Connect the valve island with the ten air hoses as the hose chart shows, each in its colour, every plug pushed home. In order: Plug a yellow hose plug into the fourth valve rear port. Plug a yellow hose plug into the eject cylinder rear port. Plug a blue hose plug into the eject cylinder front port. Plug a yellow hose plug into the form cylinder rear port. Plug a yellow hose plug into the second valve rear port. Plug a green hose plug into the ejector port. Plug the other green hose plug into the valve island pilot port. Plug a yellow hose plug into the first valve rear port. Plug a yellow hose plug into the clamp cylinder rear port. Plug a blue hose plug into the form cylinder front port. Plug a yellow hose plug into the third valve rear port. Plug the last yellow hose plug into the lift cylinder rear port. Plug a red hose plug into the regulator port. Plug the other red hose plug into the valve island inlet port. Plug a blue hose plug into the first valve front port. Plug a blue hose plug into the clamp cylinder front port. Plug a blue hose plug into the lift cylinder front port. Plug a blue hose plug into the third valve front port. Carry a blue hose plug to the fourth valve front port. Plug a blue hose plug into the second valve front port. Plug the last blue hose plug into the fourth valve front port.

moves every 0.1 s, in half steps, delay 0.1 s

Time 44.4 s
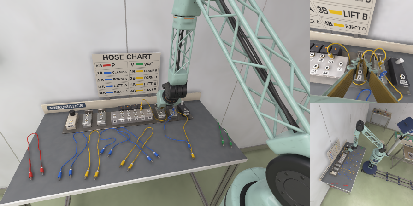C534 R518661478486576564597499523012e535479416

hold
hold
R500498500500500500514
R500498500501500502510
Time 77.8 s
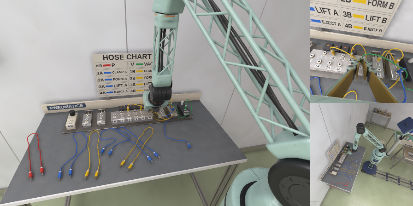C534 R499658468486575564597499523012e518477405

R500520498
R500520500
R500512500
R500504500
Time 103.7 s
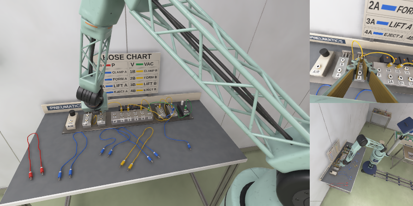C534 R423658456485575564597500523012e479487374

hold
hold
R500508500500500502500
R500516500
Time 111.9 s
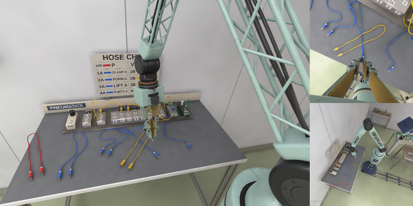C534 R504646403508598480585504552012e525456384

R519480568529514515500
R520484572530514513500
R519488576532514514500
R521488577534514514500
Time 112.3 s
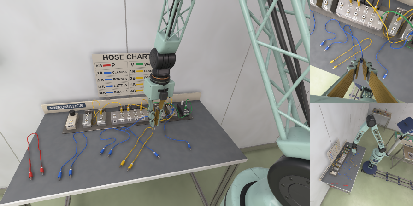C534 R508641418494600500590505543012e537448381

R522488579534514512500
R524488582535514510500
R524490582535514510500
R532494583535512510500
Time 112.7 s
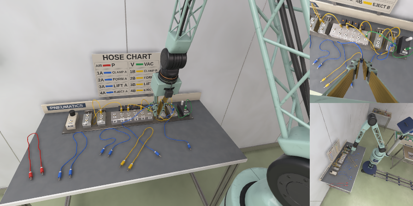C534 R512638436486596524594505535012e543445381

R528496589535512510500
R526502592536512506500
R526522590534514504500
R523542584533512501500
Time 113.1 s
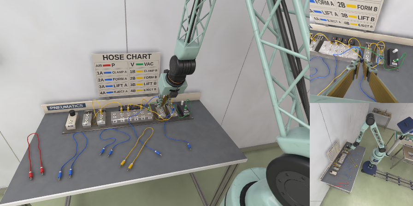C534 R518637456482587547596505528012e547449388

R514564561529508499500
R508572537523506497500
R501558515517504498500
R499538504509502498500
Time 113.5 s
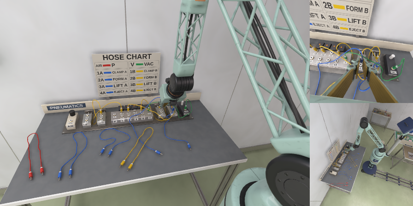C534 R521650468485577562597501523012e540465405

R499522498
R499514498
hold
R500502500
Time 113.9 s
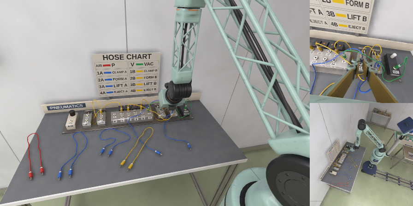C534 R521654468486576564597499522012e535472410

hold
hold
R500508500
R500514500500498500500
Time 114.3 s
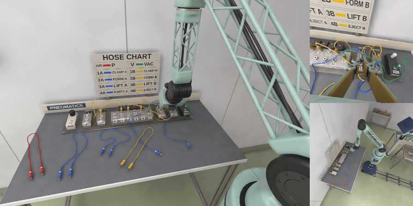C534 R521654468486576564597499523012e535472410

R498518501
R500518500
R500512500
R500506500
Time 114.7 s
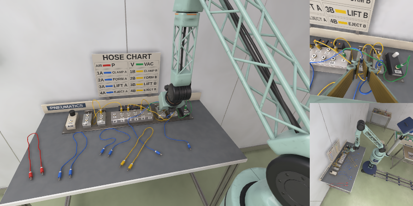C534 R521658468485576564597499523012e534475413

hold
hold
R500510500500500500500
R500516500
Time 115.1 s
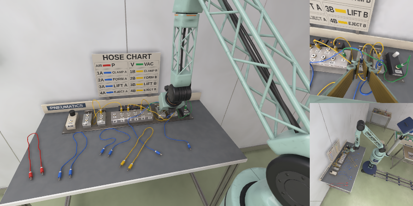C534 R521658468485576564597499523012e534476413

R500520500
R500522500
R500520500
hold
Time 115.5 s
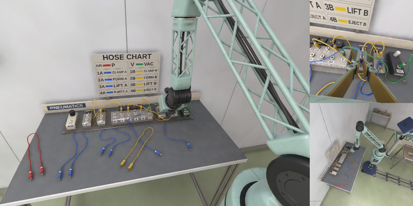C534 R521661468485574565597500523012e532480416

R500504500
R500500500
R500498500
hold
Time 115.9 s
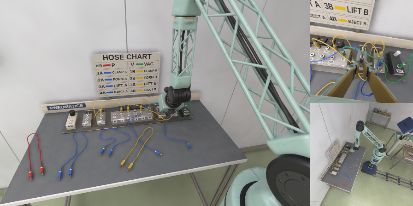C534 R521661468485576563597499523012e533479415

hold
R500498500500500498515
R500498500500500498510
hold
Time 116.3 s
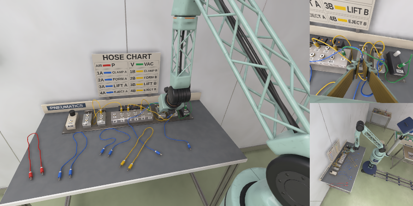C534 R521661468486576564597499523012e532479415

hold
hold
hold
R502492492
R505474479498502501500
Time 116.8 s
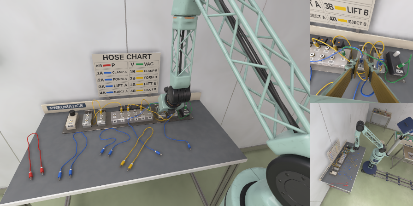C534 R521660468486576564597499523022e532478415

R507450469493506503500
R506430466489510504500
R505418470485512503500
R504412476484514507500
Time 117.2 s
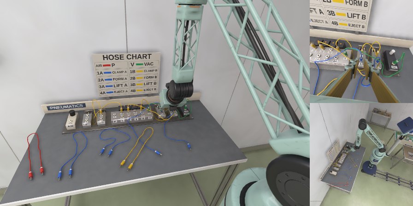C534 R522651462487578561598501519022e536467405

R499412477484514508500
R484432455477512509500
R466458428471510508500
R454492415466508506500
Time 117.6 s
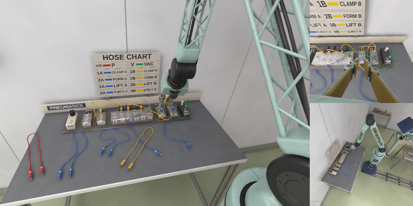C534 R522633455488584552599509509022e546447385

R452518417462506505523
R462526434468504505500
R471518450474502504500
R475512459477500503500
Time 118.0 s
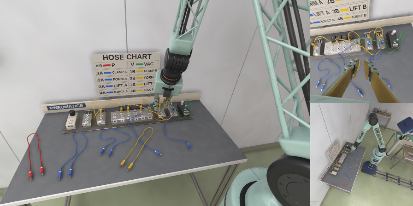C534 R513635438488594533599513500024e544444378

R474510463479502503500
R468514451474504504500
R460520435466504506500
R453522427461504507500
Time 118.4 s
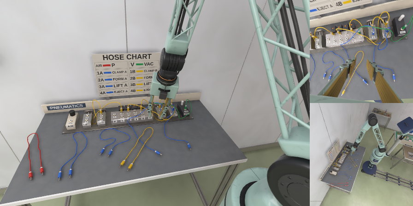C534 R508638427486597518599515496045e541445379

R455522430459506507500
R459524429459506507500
R459524431459506507500
R461524431459508509500
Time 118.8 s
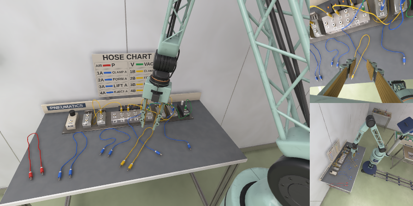C534 R499644412484598492598515487045e536450383

R462524434459508509500
R466524436459508509500
R463524438459508509500
R466528443459508507500
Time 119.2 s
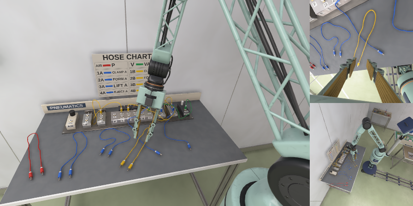C534 R491649397480592466596512477045e530459393

R469534448459508507500
R476542455459510507500
R483548467460514505500
R488546481466514504500
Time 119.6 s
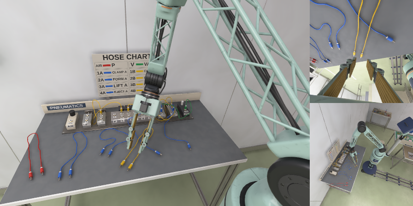C534 R485656385476579444595506468045e523475406

R494538490474512506500
R497524495483508504500
R498516500489506504500
R498508500
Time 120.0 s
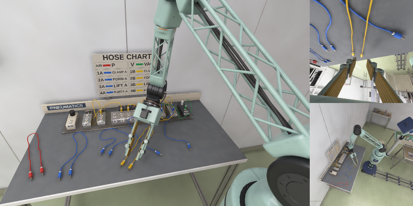C534 R483664382470566431592500461045e521492419

R501504502
hold
hold
R495514486500498500478
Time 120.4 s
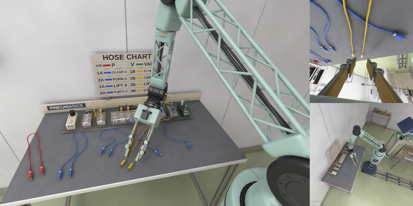C534 R483665382469564430591500459045e521495421

R489530475500496498500
R489536479
R493530488500498500500
R497520495
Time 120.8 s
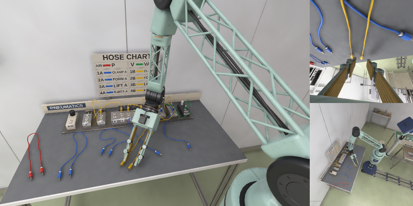C534 R481670378471564429592499461045e516499422

R499512498
R502504500
hold
hold
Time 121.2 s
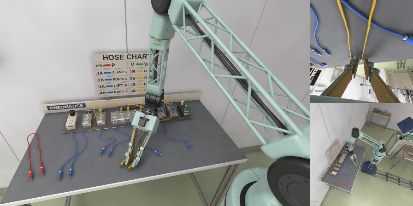C534 R481673378471564429592500462023e515502423

R500498500502500500477
R500500500
hold
R500502500
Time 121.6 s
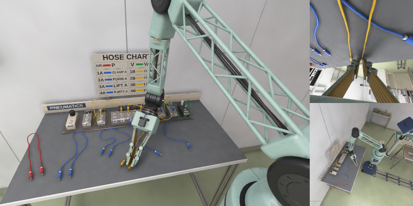C534 R481673378470565430592500462012e515502423

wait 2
R500486500506498499500
R500468500515494499500
R500450502523490499500
R500442508529486499500
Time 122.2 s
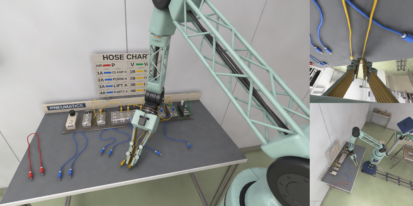C534 R481670378471568432593502463012e516496419

R499438514533486500500
R499438520535486500500
R499442531535488500500
R497446540537488500500
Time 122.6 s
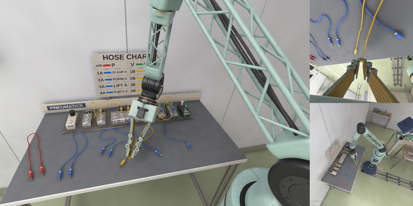C534 R481657381476582448596511473012e519473401

R496452551537490500500
R496460561537492500500
R496468571537492500500
R496476577537494500500
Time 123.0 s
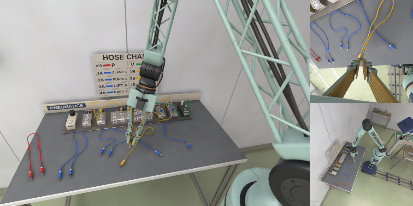C534 R481646391477593470597519485012e525457386

R495482583539494499500
R496488587540494497500
R495488589540496495500
R495488593542496496500
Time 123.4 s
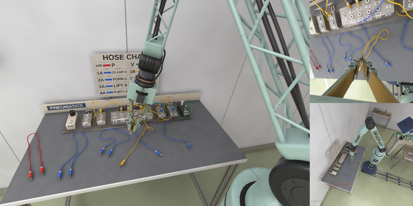C534 R480642409478597494597522496012e528451379

R496488596542496496500
R496488598542496496500
R495488600542496497500
R495488600542496496500
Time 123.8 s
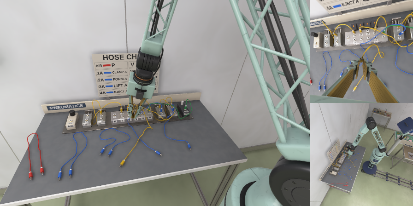C534 R478638430479596520598520506012e527450377

R494492603540496495500
R496500604541498493500
R494520603539496493500
R495542593537496490500
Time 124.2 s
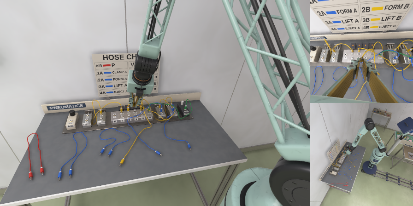C534 R477637452480588544598515514012e524454380

R496564569531494489500
R497572540527494488500
R498560518518496492500
R499540504510498494500
